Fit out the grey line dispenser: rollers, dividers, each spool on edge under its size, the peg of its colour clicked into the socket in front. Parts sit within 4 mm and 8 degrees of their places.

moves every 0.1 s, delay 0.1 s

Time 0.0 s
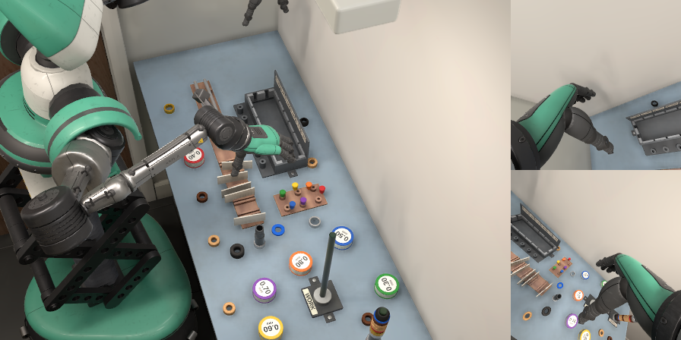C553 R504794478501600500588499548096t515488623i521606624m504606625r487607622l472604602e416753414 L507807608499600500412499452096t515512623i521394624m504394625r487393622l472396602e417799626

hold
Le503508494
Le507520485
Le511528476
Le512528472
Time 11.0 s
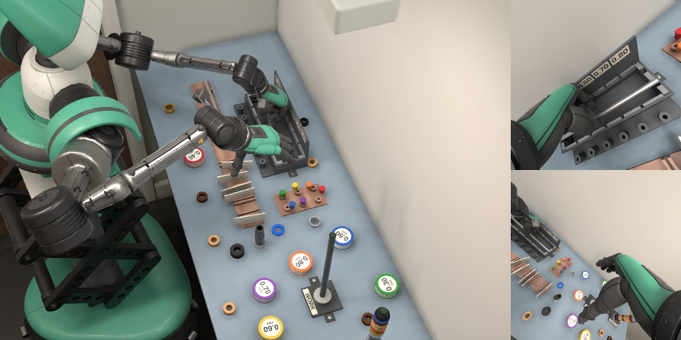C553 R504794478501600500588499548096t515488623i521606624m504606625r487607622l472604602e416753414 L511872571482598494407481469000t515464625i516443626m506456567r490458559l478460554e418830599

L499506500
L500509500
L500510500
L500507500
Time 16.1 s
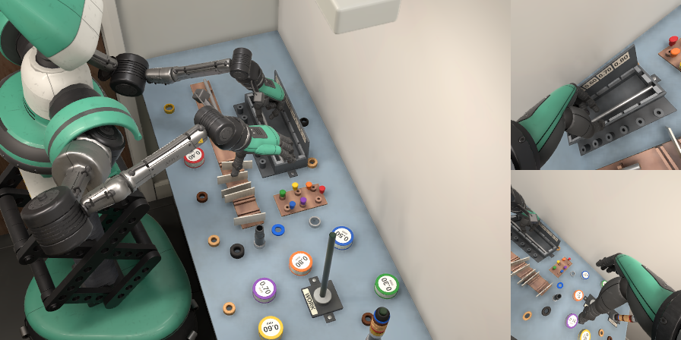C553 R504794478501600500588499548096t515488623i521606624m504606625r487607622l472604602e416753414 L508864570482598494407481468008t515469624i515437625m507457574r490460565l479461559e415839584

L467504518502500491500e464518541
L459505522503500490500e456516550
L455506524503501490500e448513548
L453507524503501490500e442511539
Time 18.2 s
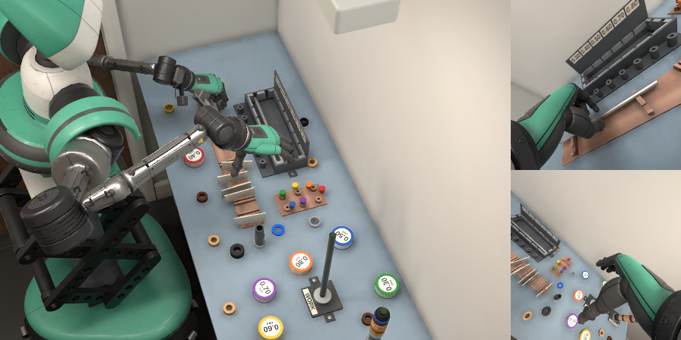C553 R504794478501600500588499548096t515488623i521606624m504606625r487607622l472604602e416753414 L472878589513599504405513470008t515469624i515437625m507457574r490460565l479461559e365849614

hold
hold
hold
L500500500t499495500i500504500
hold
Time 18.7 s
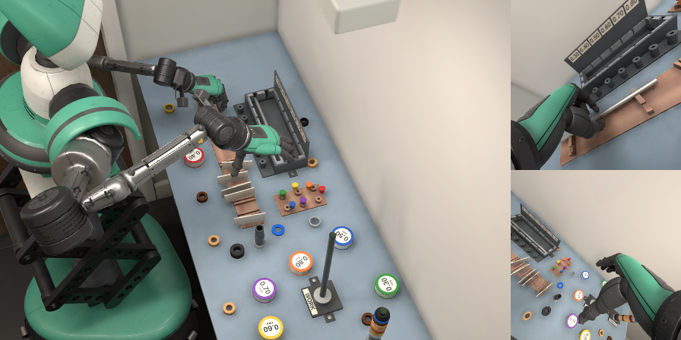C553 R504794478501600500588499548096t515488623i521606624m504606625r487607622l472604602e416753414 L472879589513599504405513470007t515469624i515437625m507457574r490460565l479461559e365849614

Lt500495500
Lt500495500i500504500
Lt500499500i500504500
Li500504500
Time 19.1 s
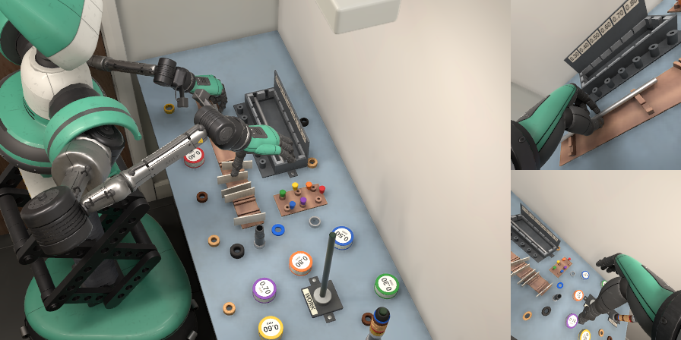C553 R504794478501600500588499548096t515488623i521606624m504606625r487607622l472604602e416753414 L472880589513599504405513470000t515465625i516441625m507457574r490460565l479461559e365849614

Lt500496499i500502500
Lt501492498i501505498m500500498r500500498l500500498
Lm500500497r500500497
Lt501491498i501506498m500500497l501500497
Lm500500497r500500497
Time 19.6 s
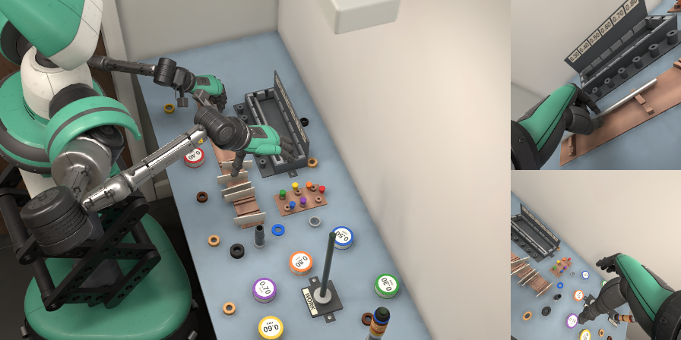C553 R504794478501600500588499548096t515488623i521606624m504606625r487607622l472604602e416753414 L472880589513599504405513470000t515464625i516443625m507457572r490460563l478461558e365849614

Lm500500497r500500497l501499498
Lm500500497l500500498
L500499500
L500492500m500500497r500499498l500499498
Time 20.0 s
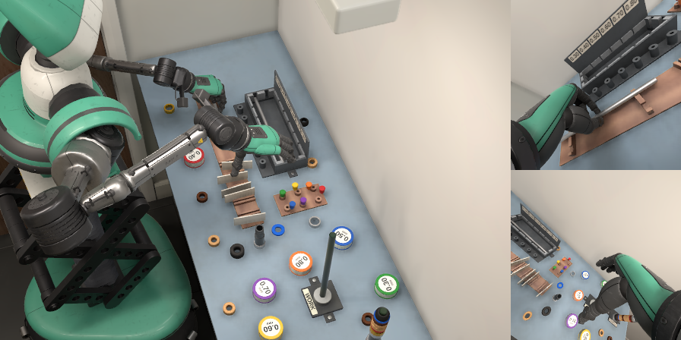C553 R504794478501600500588499548096t515488623i521606624m504606625r487607622l472604602e416753414 L472879589513599504405513470000t515463625i516443626m507456569r490460560l479460555e365849614

L501484500
L501478499
L503476495
L509478483500500499500
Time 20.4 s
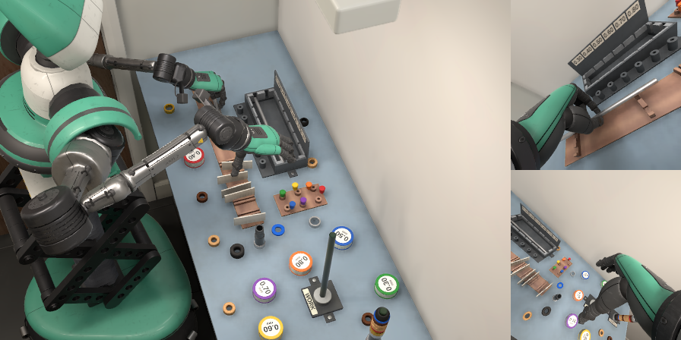C553 R504794478501600500588499548096t515488623i521606624m504606625r487607622l472604602e416753414 L472874589513599504405513470000t515463625i516442626m507456566r490459559l479459553e366849614

L516482470501500498500e528505485
L524487463501500497500e534506479
L531490463502500495500e536505476
L537494472502500493500e533502477
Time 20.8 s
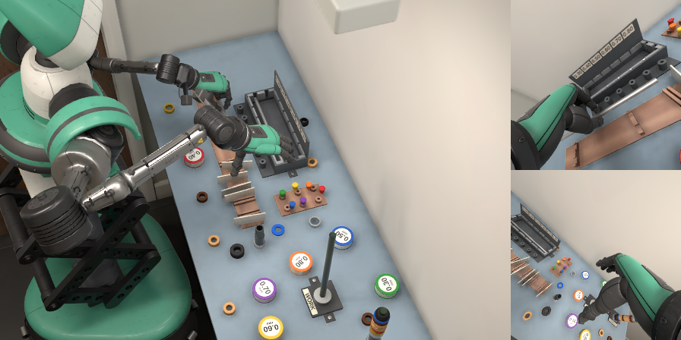C553 R504794478501600500588499548096t515488623i521606624m504606625r487607622l472604602e416753414 L478867579515599505406516470000t515463625i516442626m507456566r490459559l479459553e376850609

L542497482502500491500e529499482
L543500492502500491500e525496487
L543502497503500490500e522495490
L543503501503500489500
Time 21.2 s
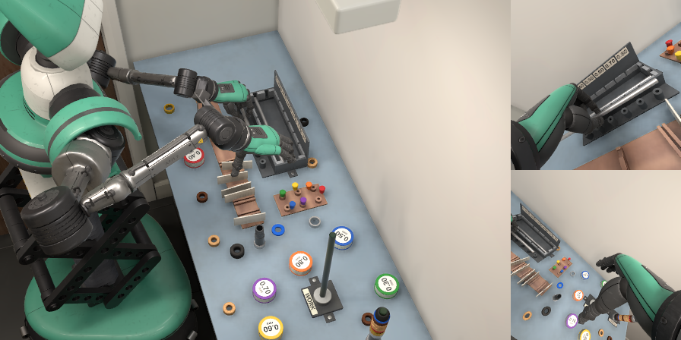C553 R504794478501600500588499548096t515488623i521606624m504606625r487607622l472604602e416753414 L495866571525596508408526471000t515463625i516442626m507456566r490459559l479459553e389850602

L542504503503500489500
L539506504503500490500
L534507504502500491500
L522510503501500494500
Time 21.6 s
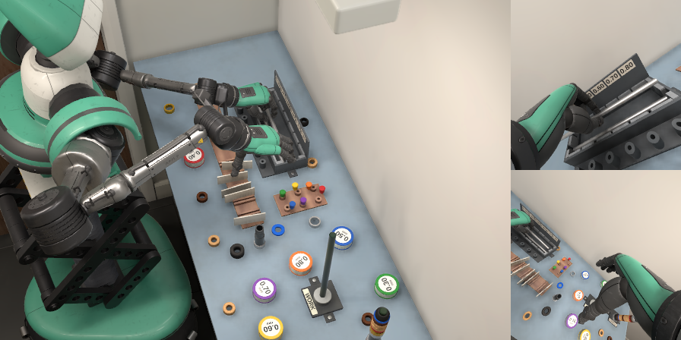C553 R504794478501600500588499548096t515488623i521606624m504606625r487607622l472604602e416753414 L514868572539591513413541473000t515463625i516442626m507456566r490459559l479459553e398847597

L511512502
L503510502
L500505501500500499500
hold
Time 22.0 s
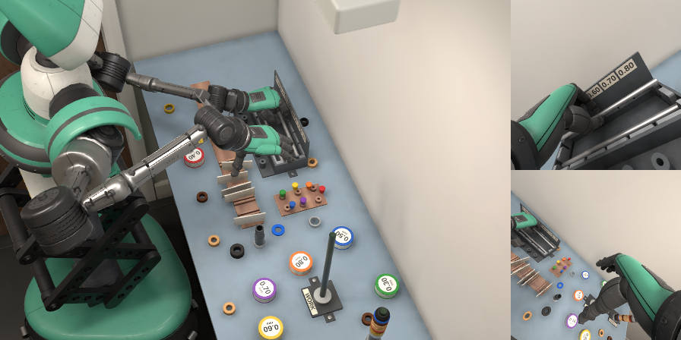C553 R504794478501600500588499548096t515488623i521606624m504606625r487607622l472604602e416753414 L518871573542590513415544473000t515463625i516442626m507456566r490459559l479459553e399847596

hold
hold
L499501501
L499502501500501499500
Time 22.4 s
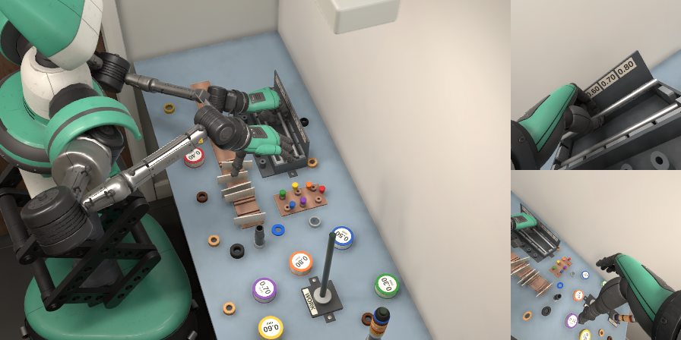C553 R504794478501600500588499548096t515488623i521606624m504606625r487607622l472604602e416753414 L518872573543589513415545473000t515463625i516442626m507456566r490459559l479459553e399848596

L499503501
L500503500
L500504500
L500505499
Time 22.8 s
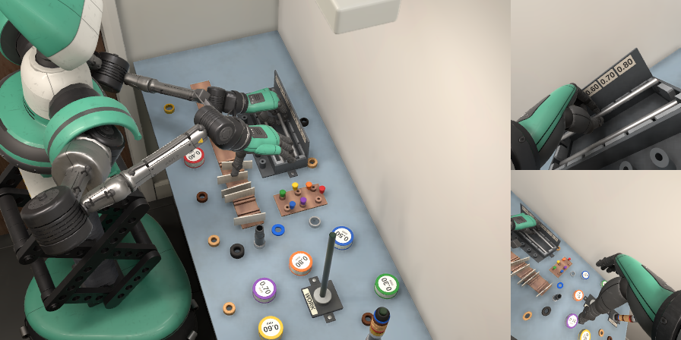C553 R504794478501600500588499548096t515488623i521606624m504606625r487607622l472604602e416753414 L518873573544589513415546474000t515463625i516442626m507456566r490459559l479459553e398848596

L499509500
L500510500
L500508500
hold
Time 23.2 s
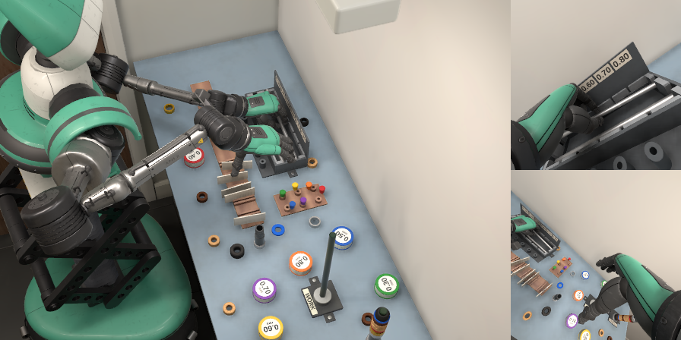C553 R504794478501600500588499548096t515488623i521606624m504606625r487607622l472604602e416753414 L518876573544589513415546474000t515463625i516442626m507456566r490459559l479459553e398848595

hold
hold
L500502500
L500505500499500501500
L500508500
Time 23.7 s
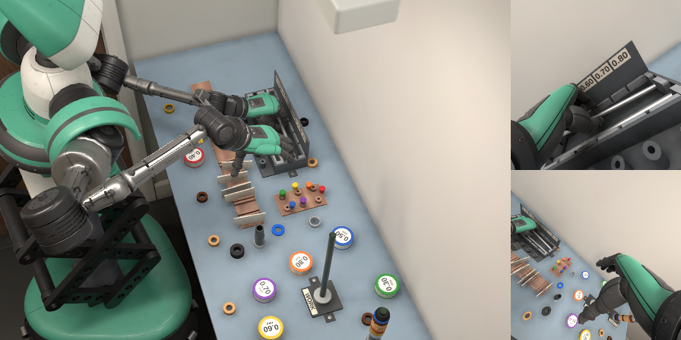C553 R504794478501600500588499548096t515488623i521606624m504606625r487607622l472604602e416753414 L518877573544589513415546474000t515463625i516442626m507456566r490459559l479459553e398848595

L501508500e501499501
hold
hold
hold
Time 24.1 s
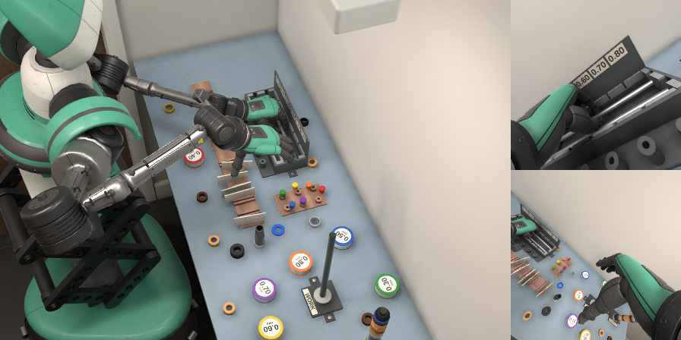C553 R504794478501600500588499548096t515488623i521606624m504606625r487607622l472604602e416753414 L518880573543589512415545473000t515463625i516443626m507456566r490459559l479459553e398848595

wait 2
Rm500499500
Ri498500500m500485500r500492501l500499501
Ri496500500m500453485r500462496l502480507
Ri495500500m501444465r502437471l505448498
Rm502456453r502445450l507437472
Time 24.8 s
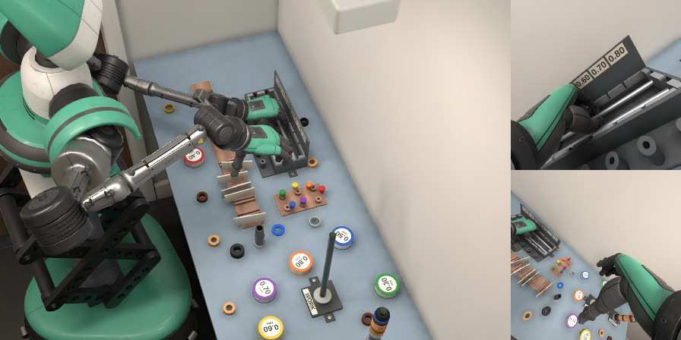C553 R504794478501600500588499548087t515488623i518605624m504574620r487583622l473593607e416753414 L518880573543589512415545473000t515463625i516443626m507456566r490459559l479459553e398848595

Ri498500500m502481463r502471450l505457452
Rr501494471l503484462
Rl500501482
Rr501501497l500501495
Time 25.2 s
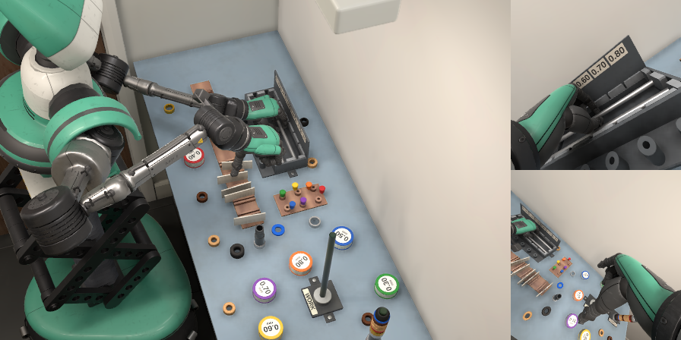C553 R504794478501600500588499548072t515488623i516605624m506544576r490540568l479538564e416753414 L518880573543589512415545473000t515463625i516443626m507456566r490459559l479459553e398848595

R500499501500498499500t500505501i499495501m500500499l500501496 L500501501t500496499i500503499
R499498503500495498500t500511501i499489501 L500502501t499500500i500501500
R498497506499490497500t500512501i500489501 Lt500501500i500499500
R496496508499486496500t500513500i500488500 Lt500502500i500498500
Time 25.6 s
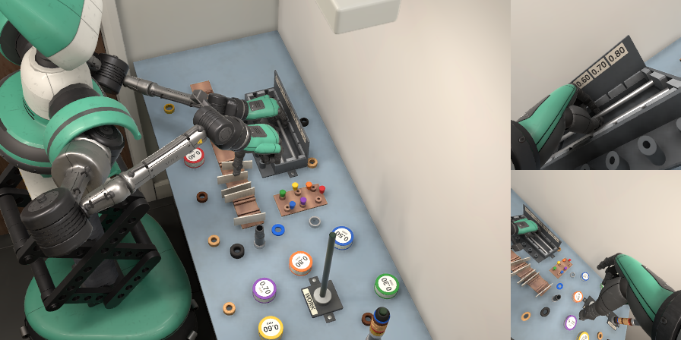C553 R503794479503600500586498551060t515495624i515597625m506544574r490541566l478539560e416754414 L518880573543589512415545473000t515463625i516442626m507456566r490459559l479459553e398848595

R496496510499483495500t500512500i500487500 Lt500503500i500498500
R496496510499481494500t500513500i500487500 L501501500t500504500i500497500
R496498511499480494500t500514500i500487500 L500498500t499508500i499495500m500500502r500500502l500500502
R495498510499481494500t500512500i500488500 L498493499t499509500r500502503
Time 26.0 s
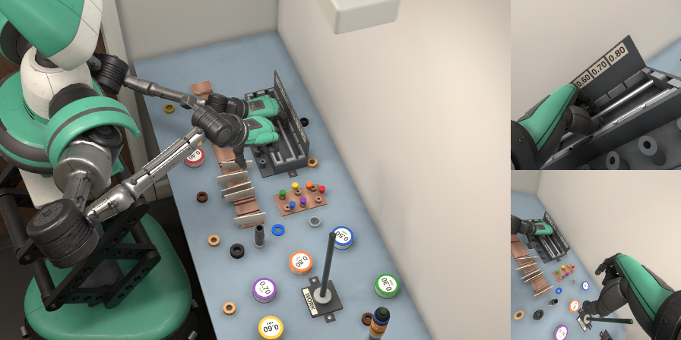C553 R502792482510599500570493571038t515510624i515582625m506544574r491541566l478539559e418759411 L518880573543589512415545473001t515464625i516441625m507456566r490459559l479459553e398848595

R495499510499481494500t500510500i500488500 L496487499i499494500r500502503
R495498510499480494500t500509500i500488500 L495483499t500506500i499495500m500500502r500502503l500500502
R495501510499480494500t500508500i500489500 L495479498t501501500i500499500m500500502r500500502
R495504510499481494500t500509500i500495500 L495476497t501497500i500501500r500500502
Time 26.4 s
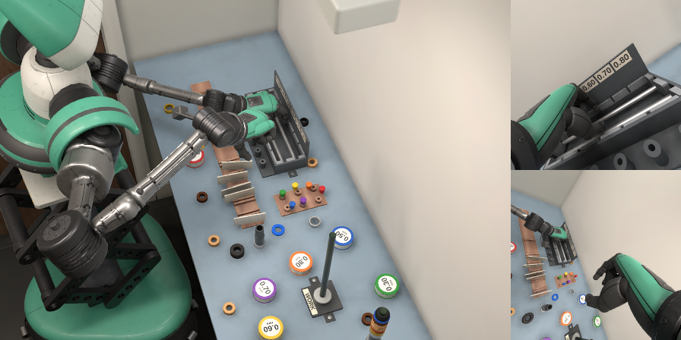C553 R500792487520598503545489589016t515524624i515566625m506544574r491541566l478539559e422767409 L516873572543589512415545473012t515473624i515435625m507456569r490461563l478459556e397848596

R495510510499481494500t500506500i500497500 L496472497i500502500m499500502r500500502l500500502
R495517510499480494500t500503499i501495499m500500499r500500499 L497468497t500497500i500502500m499500502r500500502e506496504
R495529509499481494500t500501500i500498500m500500501r499500500 L499465496m500500502r500499502l501502503e509494504
R496542509499482495500m500500501 L499464495m500500502e511493502
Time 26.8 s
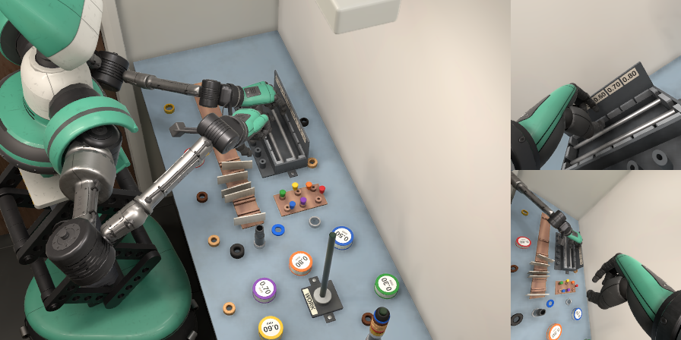C553 R499797491526596507521487597008t515530624i516561625m506544574r490541566l478539559e424771409 L515863571543589512415545473008t515470625i515436626m506457571r490461565l478459558e398848597

R496552507499485496500t500505499i500497499m500500499r500500499l500500499 L499463495m500500502l500501501e511493500
R497557506499487496500t500503500i499500500m500500499r500499500l501500500 L499462496m500500502e512493499
R498558504500491497500t500503499i500496499r500500499 L500462496e513492498
R498559503500493498500t500499501i500502501m500500501r500500501 L499462496l501500500e515489501
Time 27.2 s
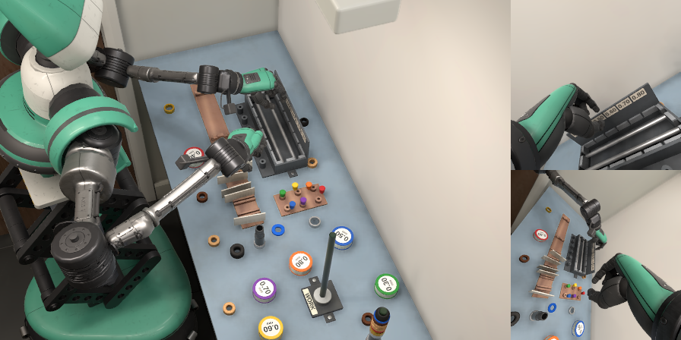C553 R498818494530595511501488599004t515533624i516560625m506544573r490540566l479539559e424773408 L515848570543589512415545473007t515469625i515437626m506457573r490460566l478461560e402845598

R498559502500494498500t500501500i500498500 L498462496e517484509
R498559502499494498500t500506499i501495499m500500498r500500498l500500498 L497463497e517483510
R498558503499495498500t499500500i500501500m500500501r500499500l500499500 L493465498e514483512
R498558503500495498500t500499500m500500501r500500501 L487467500e510484516
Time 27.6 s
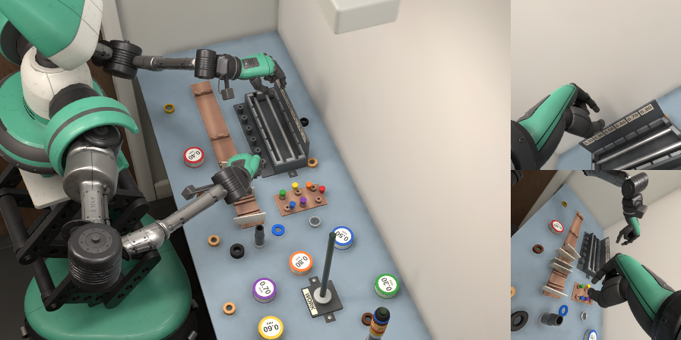C553 R497842495531594513492489599000t515535624i516557625m506544573r490540565l479539558e429775408 L514833568543589513415545473007t515469625i515437626m506457574r490460566l479461560e409839600

R498555502500495498500m500500501r500500501l500500501 L480475504e502490517
R498550502500496498500 L476485508e493499514
R499540502499497498500 L476495509e487505511
R499528501 L479501508e487503513
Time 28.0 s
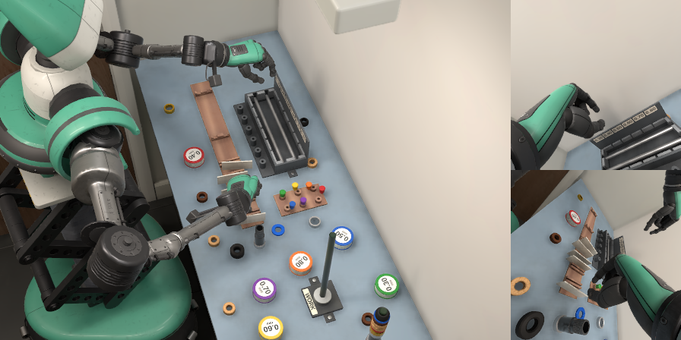C553 R497864496532593515486489598004t515533624i516561625m506544574r490540566l479539559e439779410 L506824570543589513415545473007t515469625i515437626m506457574r490460566l479461560e410836606

R500516500 L484503507e490500514
R500507499500500500500 L489503505e492500511
R500502499 L494502503
hold
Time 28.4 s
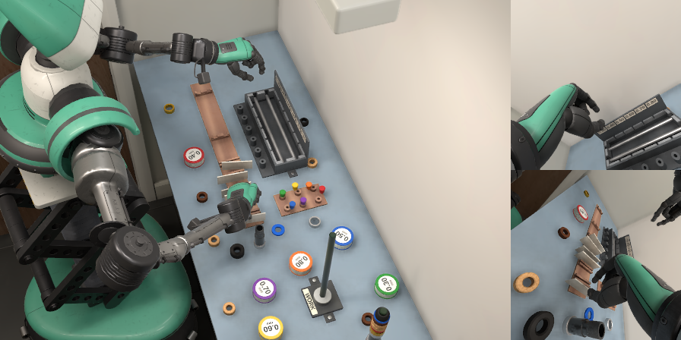C553 R497870496533593515484490598004t515533624i516561625m506544574r490540566l479539559e443782411 L500825572543589513415545473007t515469625i515437626m506457574r490460566l479461560e405836611

L499500500
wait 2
R500503500501499500500
R500507500
R500510500
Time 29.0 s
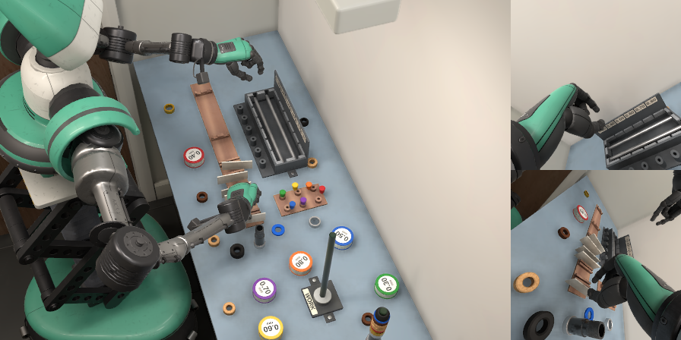C553 R497870496533593515484489598004t515533624i516561625m506544574r490540566l479539559e443782411 L500826572543589512415545473007t515469625i515437626m506457574r490460566l479461560e404837611

R500511500
R500511499
R500509500
R500505500
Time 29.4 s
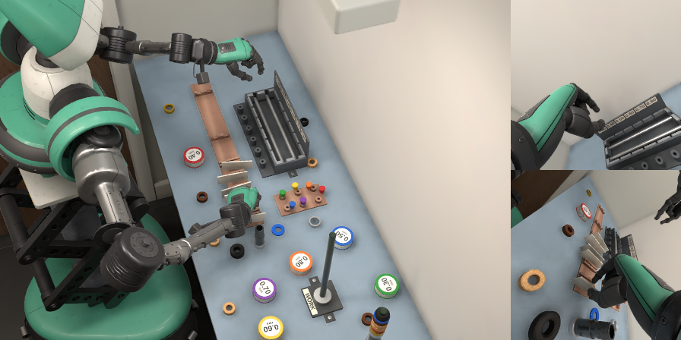C553 R497875496533593516484489598004t515533624i516561625m506544574r490540566l479539559e445784412 L500826572543589512415545473007t515469625i515437626m506457574r490460566l479461560e404837611

R500502500
hold
hold
Rt500504500i500496500
hold
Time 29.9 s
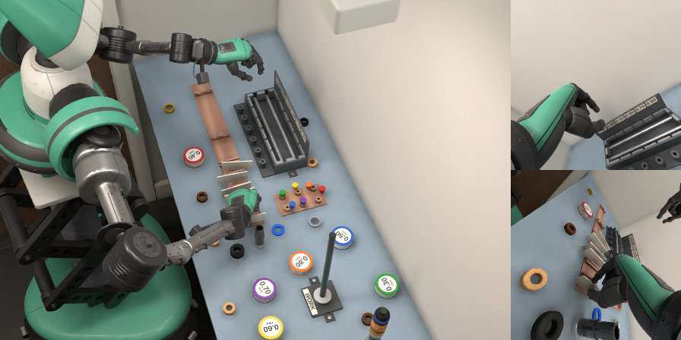C553 R497876496533593516484489598004t515533624i516560625m506544574r490540566l479539559e445784412 L500826572543589512415545473007t515469625i515437626m506457574r490460566l479461560e404837611

Ri500496500
Rt500503500i501495500
Rt500503500
Ri501495500
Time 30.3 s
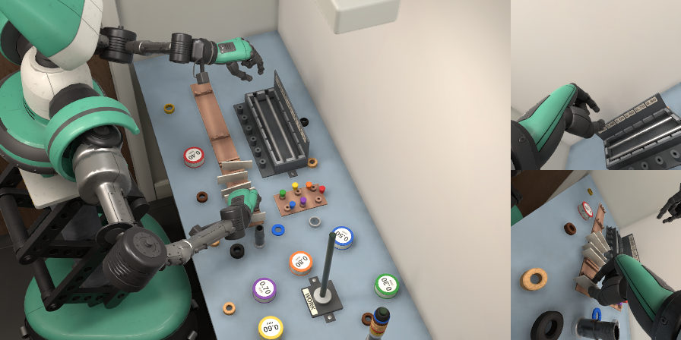C553 R497876496533593516484489598000t515537624i516555626m506544574r490540566l479539559e445784412 L500826572543589512415545473007t515469625i515437626m506457574r490460566l479461560e404837611

Rt499503501i500496500
Rt500502499i500497498
Rt501506498i501493497m500500498r500500498l500500499
Rt502511495i502489495m500500497r500500497l501500497
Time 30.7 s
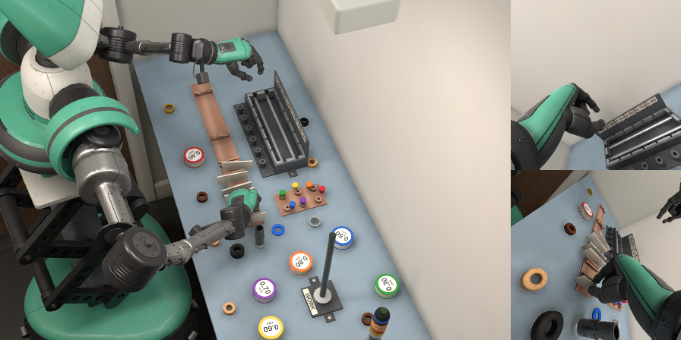C553 R497876496533593516484489598000t515538624i516553625m506544574r490540566l479539559e445784412 L500826572543589512415545473007t515469625i515437626m506457574r490460566l479461560e404837611

Ri502490496m500500497
Ri502490496m500500497r500500497
Rm500500497r500500497l501500498
Rm500500497l500500498
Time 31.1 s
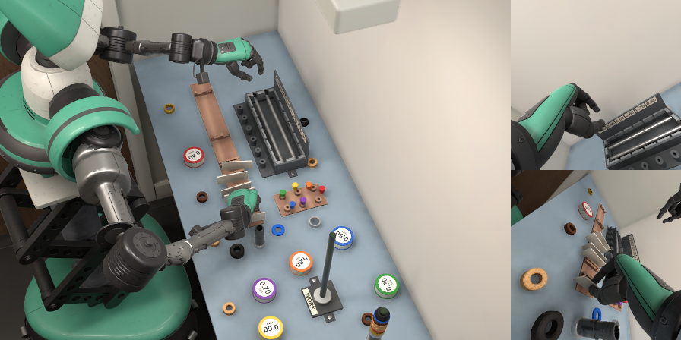C553 R497876496533593516484489598000t515539624i517552625m506544569r490540561l479539556e445784412 L500826572543589512415545473007t515469625i515437626m506457574r490460566l479461560e404837611

Rm500500497r500500497l500500498
Rm500500497l500500498
Rm500500497r500501497l500501498 Le497511486
Le493522470
Rm500500497l500501498 Le491527459
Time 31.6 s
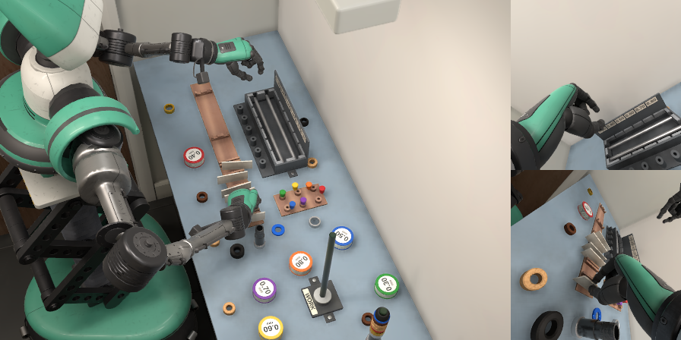C553 R497876496533593516484489598000t516539624i517552625m506544565r490540558l479540553e445784412 L500826572543590512414545473007t515469625i515437626m506457574r490460566l479461560e403841606

Rm500501498r500501498 L500500500e490524456
L500501501500499500500e490520454
Le490516453
Rm500501499r499502499l500501499 Le493510465
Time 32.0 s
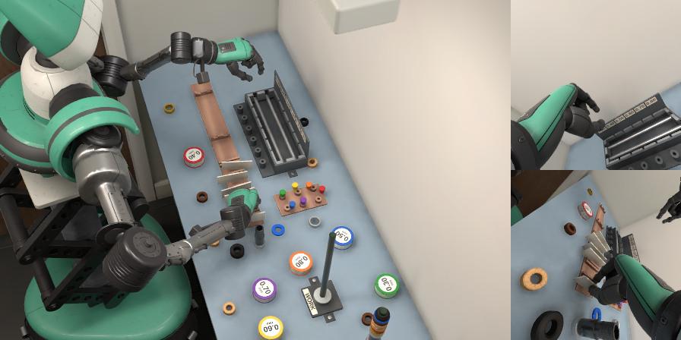C553 R497876496533593516484489598000t516539624i517552625m506545563r490541556l478541551e445784412 L500826572543590512415544473007t515469625i515437626m506457574r490460566l479461560e401847592

hold
hold
hold
R500489500 L498499501
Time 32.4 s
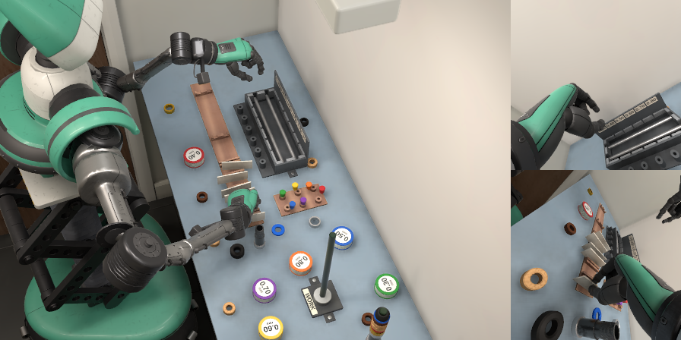C553 R497876496533593516484489598000t516539624i517552625m506546563r490543556l478542551e445784412 L500826572543589512415545473007t515469625i515437626m506457574r490460566l479461560e399850584

R500478501 L497498502e500499509
R500469504500499500500 L495497503e500498514
R501468511 L494496504e500497515
R503477530 L493495505e500498514
